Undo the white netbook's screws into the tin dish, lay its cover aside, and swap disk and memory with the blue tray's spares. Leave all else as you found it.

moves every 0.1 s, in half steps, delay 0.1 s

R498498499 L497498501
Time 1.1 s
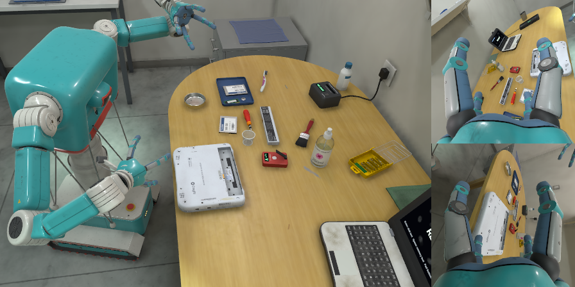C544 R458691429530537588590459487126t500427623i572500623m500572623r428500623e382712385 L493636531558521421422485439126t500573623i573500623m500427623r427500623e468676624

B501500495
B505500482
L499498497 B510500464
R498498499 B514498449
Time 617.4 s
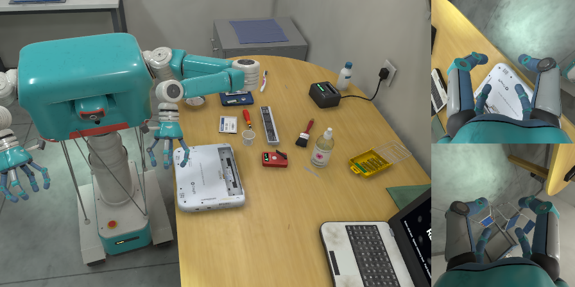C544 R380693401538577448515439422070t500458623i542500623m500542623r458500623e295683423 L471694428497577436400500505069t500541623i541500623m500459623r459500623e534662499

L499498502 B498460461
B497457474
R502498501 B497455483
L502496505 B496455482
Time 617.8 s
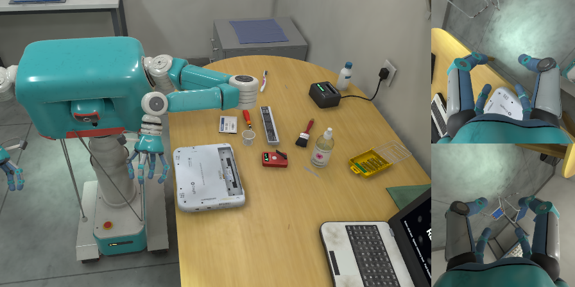C544 R365693401530577443504440420070t500458623i542500623m500542623r458500623e283683436 L458694416488577437402500518070t500541623i541500623m500459623r459500623e531662478

L499496504 B496454487
B498453490
B504453489
B514453499
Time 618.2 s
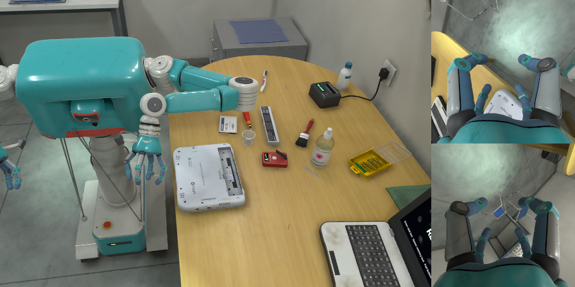C544 R362693403528576442501439421070t500458623i542500623m500542623r458500623e281683439 L456694414486577437402500522070t500541623i541500623m500459623r459500623e530662474

R501500496 L501500496 B525453516
B534454521
B543454522
L500498500 B550455522
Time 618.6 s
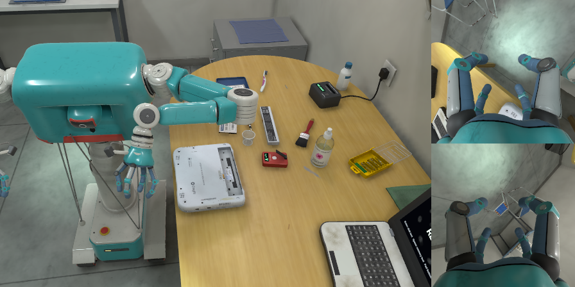C544 R357693394526576441498439421070t500458623i542500623m500542623r458500623e278683434 L452694402484577438403500526070t500541623i541500623m500459623r459500623e528662458

B557456522
B563457522
R501498498 B568458522
B571460522
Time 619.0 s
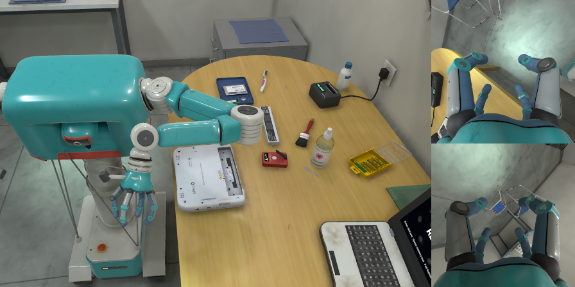C544 R359693371526576441498439421070t500458623i542500623m500542623r458500623e280683411 L454694379483577438403500526070t500541623i541500623m500459623r459500623e530662435

B572461522
B572462522
B570463522
B568464523
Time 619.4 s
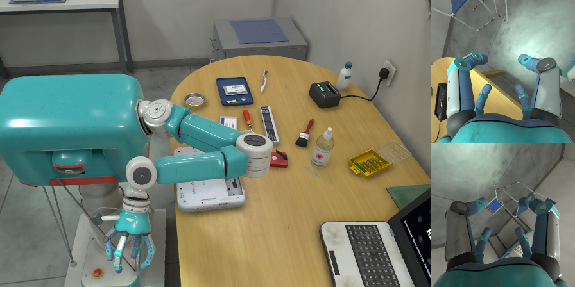C544 R361693341525577441498440420070t500458623i542500623m500542623r458500623e282683381 L456694348483577438403500526070t500541623i541500623m500459623r459500623e532662405

B564465523
B558466523
B552467523
B544467523
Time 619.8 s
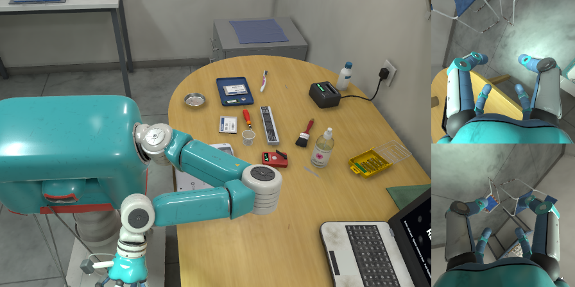C544 R363693315525577441498440420070t500458623i542500623m500542623r458500623e284683355 L457694322483577438403500526070t500541623i541500623m500459623r459500623e534662379

R501498503 B535468523
B527468523
B518468523
B508468524
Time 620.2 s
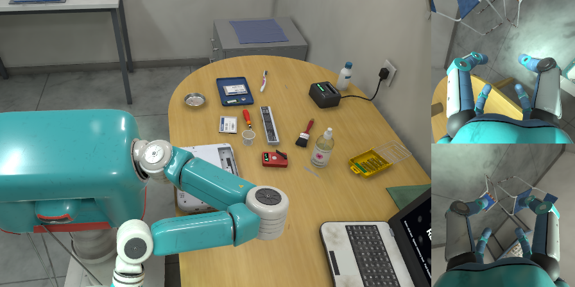C544 R364693300525577441497439420070t500458623i542500623m500542623r458500623e285683340 L458694307483577438404500526070t500541623i541500623m500459623r459500623e535662363

B503468528
B500470518
B500471514
B501472521
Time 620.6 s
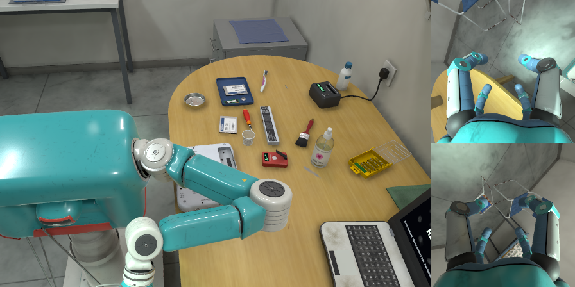C544 R371693296529577443502439421070t500458623i542500623m500542623r458500623e290683331 L465694309487577437402500520070t500541623i541500623m500459623r459500623e538662370

B501473530
L501496503 B500473542
B500475547
B500477547
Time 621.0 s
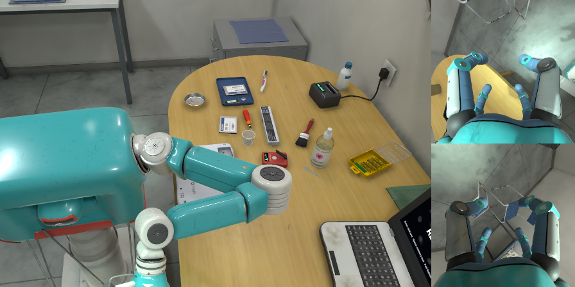C544 R381693294534576445510439421070t500458623i542500623m500542623r458500623e297683321 L473694316493577436401500511070t500541623i541500623m500459623r459500623e541662384

B499478556
R504498501 B499480563
L501498503 B499483563
B498485571
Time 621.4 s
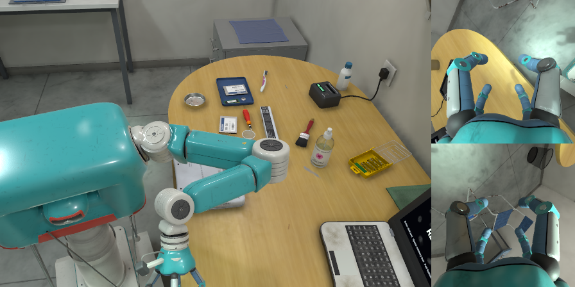C544 R400693293542576452522439424070t500458623i542500623m500542623r458500623e313683306 L487694329503577436400500495070t500541623i541500623m500459623r459500623e543662406

B498486578
R501496503 L501498503 B498490576
L500498500 B498493578
B498495582
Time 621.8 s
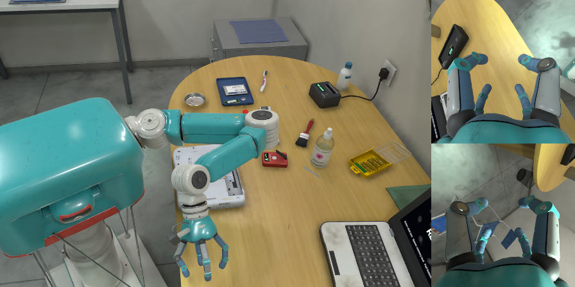C544 R425693295552576462538439430070t500458623i542500623m500542623r458500623e337683289 L503694350517577438404500473070t500541623i541500623m500459623r459500623e540662438

B498498581
R500498500 B499502582
L502498501500498500500 B500504584
R502498501500498500500 B501507582
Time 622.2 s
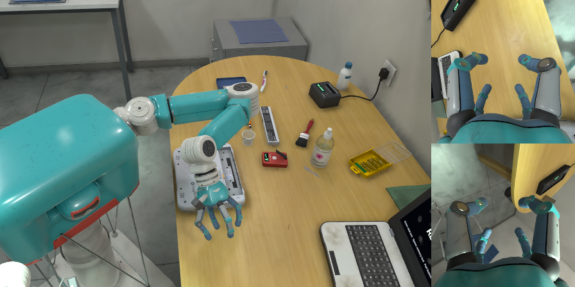C544 R452693305560577476554439442070t500458623i542500623m500542623r458500623e368683278 L514694377532577444413500451070t500541623i541500623m500459623r459500623e529662471

R500498500 B501509580
B502512578
B502515573
B501518565
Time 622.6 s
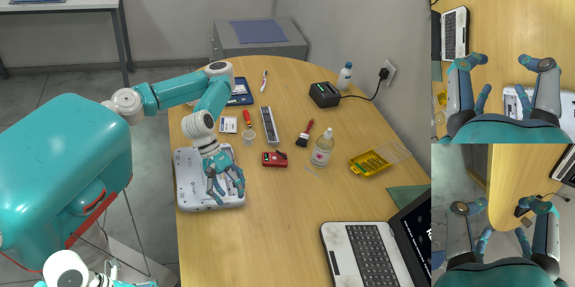C544 R477693321564576492567439457070t500458623i542500623m500542623r458500623e403683273 L520694406545577454429500430070t500541623i541500623m500459623r459500623e510662500

L499498497 B500520557
B499523556
B499525554
B499527551
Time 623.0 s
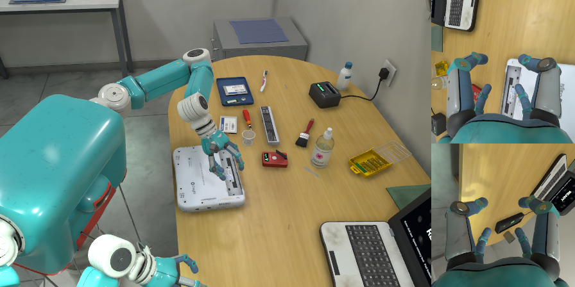C544 R495693336564577504574439471070t500458623i542500623m500542623r458500623e431683275 L520694427553577464443500418070t500541623i541500623m500459623r459500623e493662519

B499529543
R500498500500502500500 B498531533
L499498497500502500500 B497533527
R496496499 L498496499 B497534524
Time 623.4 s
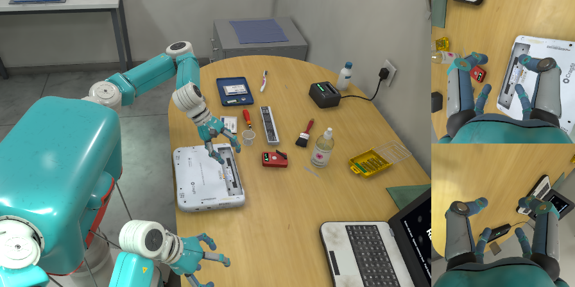C544 R506693349563577513577440481070t500458623i542500623m500542623r458500623e451683280 L518694443557577471455500411070t500541623i541500623m500459623r459500623e478662530

B497535521
B497536510
hold
hold
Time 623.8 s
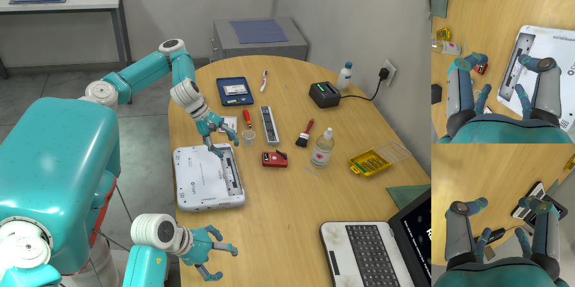C544 R510693354562577516578440485070t500458623i542500623m500542623r458500623e459683283 L517694449559577474460500409070t500541623i541500623m500459623r459500623e472662533

hold
hold
L498498499
hold
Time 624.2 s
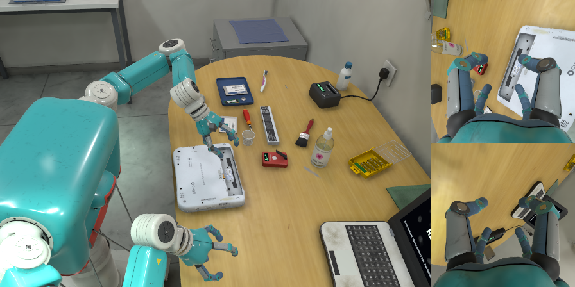C544 R510693354562577516578439485070t500458623i542500623m500542623r458500623e459683283 L517694449559577474459500409070t500541623i541500623m500459623r459500623e472662533

hold
R500500513499494502500 L496500505494496504500 B500500500
R500504530500484506500 L491502512488490510500
R503514555500470513500 L492510522476482519500
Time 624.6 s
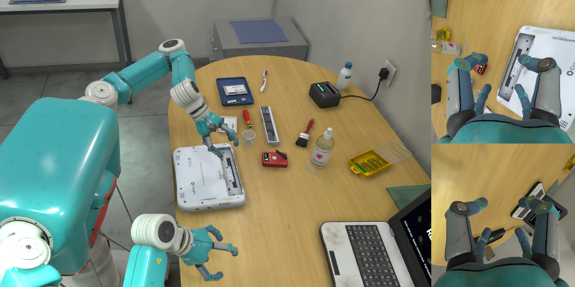C544 R510693354562577516579440486070t500458623i542500623m500542623r458500623e459683282 L518694448558577473460498409070t500541623i541500623m500459623r459500623e474662533

R501514588500456517500 L477512545464472527500
R501518605502448518500 L470514553459466536500
R504524604506444517500 L476518547456464543500
R501526605509442516500 L477520545456462548500
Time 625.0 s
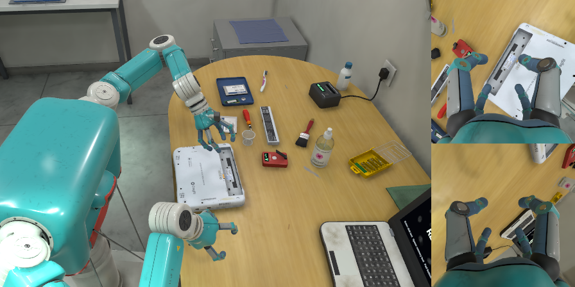C544 R510697372545583533586449511070t500458623i542500623m500542623r458500623e468686292 L513697456549580465481470406070t500541623i541500623m500459623r459500623e461663542

R500524607510442514500 L476520547458460548500
R501524605512442513500 L474520546462460550500
R501526605517444511500 L476520547465460553500
R501524599519448507500 L474520548470462557500
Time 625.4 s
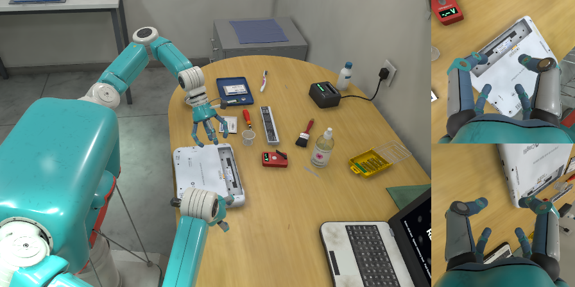C544 R509704395516584552579458544070t500458623i542500623m500542623r458500623e475691308 L507702466533581451523443422070t500541623i541500623m500459623r459500623e446659550

R501522588517454506500 L474520548472464558500
R502522558514468503500 L475518544476466553500
R500522528506486500500 L480516537482470547500
R497514507502496501500 L485518522490482533500
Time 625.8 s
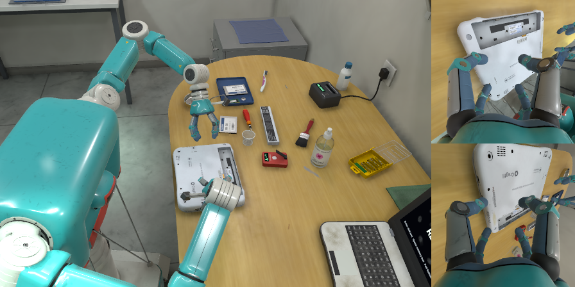C544 R509709414493577563564455563070t500458623i542500623m500542623r458500623e479696322 L502707476515578440566446447070t500541623i541500623m500459623r459500623e436655552

L492520510494492515500
L497512503
L497502501
hold
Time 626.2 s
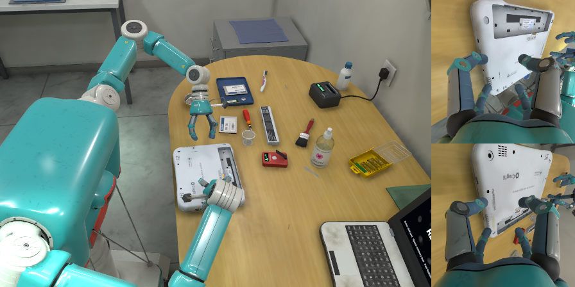C544 R508711415491577564563455563070t500458623i542500623m500542623r458500623e478698323 L500711479509576436578454456070t500541623i541500623m500459623r459500623e436655552

hold
R499512502e503518499 L498512499
R499528502501498498500 L499526497
R499534502 L499532497
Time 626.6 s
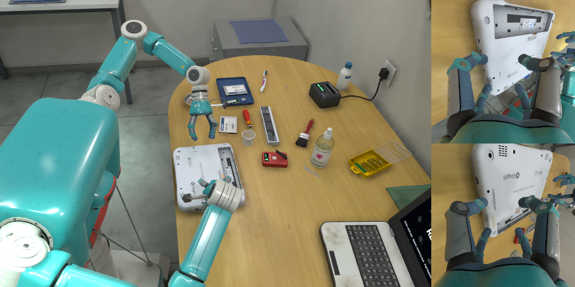C544 R508712415491577564563455563070t500458623i542500623m500542623r458500623e479699323 L499712479509577436577454456070t500541623i541500623m500459623r459500623e435656552

R499528504500498500500 L496526499
R496524509 L496520494
R498514512 L500512489
R497504514 L501502485
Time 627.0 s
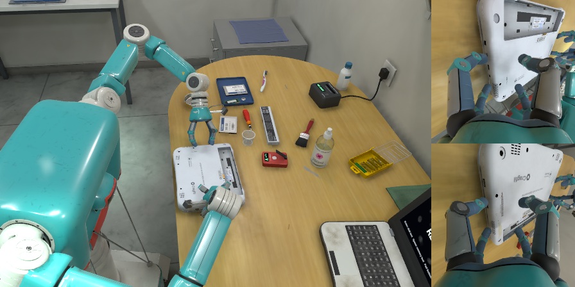C544 R508719416490577564562455564070t500458623i542500623m500542623r458500623e478703324 L499719478509576436577454456070t500541623i541500623m500459623r459500623e437659552

R497498514 L501498485
R496496516r501500500 L499496485500500500500
R496496518 L501498481
R496496518r504500501 Lm500503501
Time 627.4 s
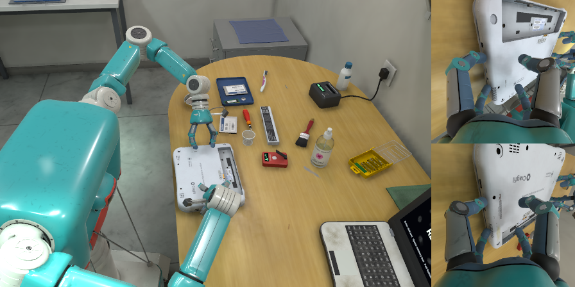C544 R508720418491577563562455564071t500457623i542500623m500542623r455500623e478703326 L500719476509577437578455456072t500541623i544500623m500456623r459500623e439661552

Rt500504500i495500500m500495500r506500501 L499498485i495500501m500505501
Rt500508499i490500499m500490499r511500499 Li493500501m500507501
Li492500501m500508501
Ri494500499m500494499 Li491500500m500509500
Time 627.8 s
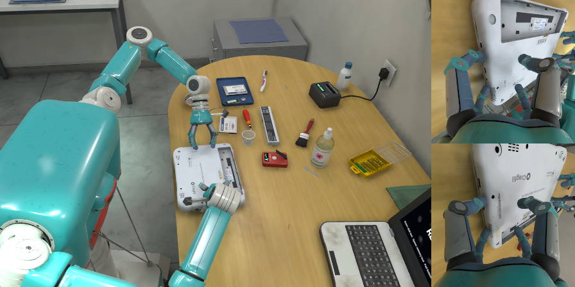C544 R509720418491578562562456565069t500456623i538500623m500538623r453500623e478702326 L500719476509578438578456455075t500541623i546500623m500453623r459500623e439661552

R493494514 L499496485i490500500m500510500
R493490514 L499492485i489500500m500511500
R493488514 L499490485
R493484514t500506500i502500501m500502501r509500500 L499486485i488500500m500513500
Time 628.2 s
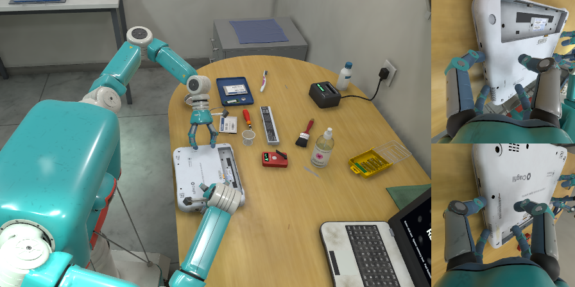C544 R509720418491578562562456565063t500456623i532500622m500533622r454500623e478702326 L500719476509578439578456455075t500541623i546500623m500453623r459500623e439661552

R493480514t500505500i504500501m500504501r507500500 L499482487i487500499
R493478514t500504500i505500501m500505501r506500500 L499480487i485500499m500515499
R493478514t500504500i504500500m500504500 L499480487i484500498m500516498
R493476514t500504500i504500500m500504500r505500500 L499478487i483500498m500517498
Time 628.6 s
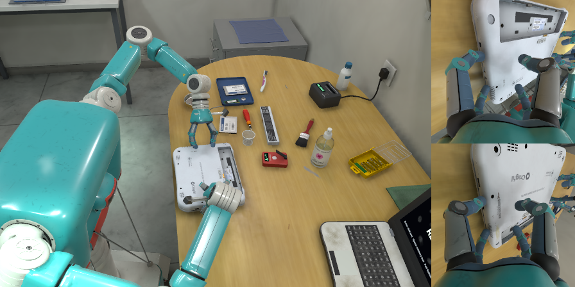C544 R509719418491578562562456565067t500455623i535500623m500535623r453500623e479702326 L500718476508578438578456455075t500541623i547500624m500453624r459500623e439660552

R493472514t500507500i499500500m500499500r509500500 L500476487i482500498m500518497
R493470514t500510499i495500499m500495499r513500499 L500472487i481500497m500519497
R494474511 L499474491m500518497
R495474509 L499474491i483500498
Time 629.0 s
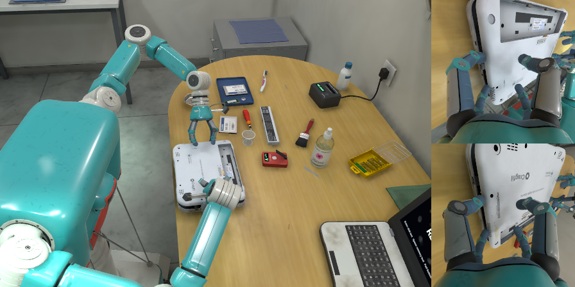C544 R508715418491578562562456565069t500454623i536500623m500536623r453500623e479700327 L500714476509578438578456455073t500541623i544500623m500455623r459500623e438659552

R494480511 L497482490i483500498m500518497
hold
R494494511
Rt500508499i501500500m500501500r509500500 Lm500518498
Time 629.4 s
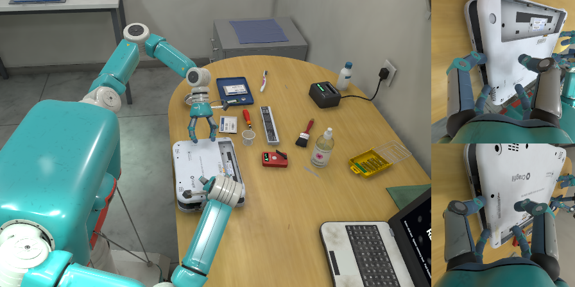C544 R508712418491578562562456565064t500455623i533500622m500533622r454500622e480698327 L500711476509578438578455455071t500541623i543500623m500457623r459500623e437658552

R495492507t500506500i504500501m500504501r507500501 L499494487i483500498
R499486487t500505500i505500501m500505501r506500501 L504488465
R503482463t500504500r505500500 L507482441
R507486443504498500500t500506500i501500500m500501500r508500500 L511484421
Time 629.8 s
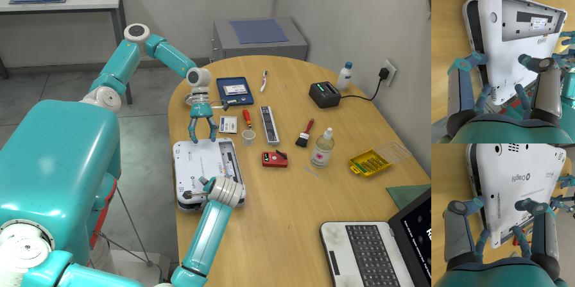C544 R509711416491578562562456565067t500455623i535500623m500536623r453500623e480698325 L500711474509578438578456455070t500541623i541500623m500458623r459500623e439659552

R506492432t500509499i495500499m500495499r513500499 L512490411i485500498
R506494427 L512494406
R508494428 L512494406i486500498
R508496428 L512494406
